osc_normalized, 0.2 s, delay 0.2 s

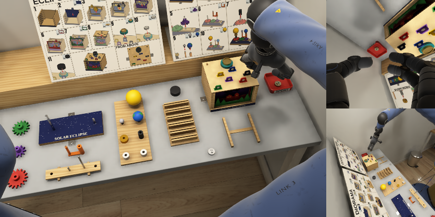R 891 -289 188, 40 -5 -91, 18 98 2, 32, tips 0 -28 159, 15 27 160, -15 26 161. Base. Camera 52 -385 1096, 50 30 -81, 44 -90 -6

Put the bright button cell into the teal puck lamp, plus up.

[-0.208, 0.070, 0.013, -0.043, -0.134, 0.091, 0.57, 0.000, 0.000, 0.000, 0.000, 0.000, 0.000, 0.000, 0.000, 0.000, 0.000, 0.000, 0.000]
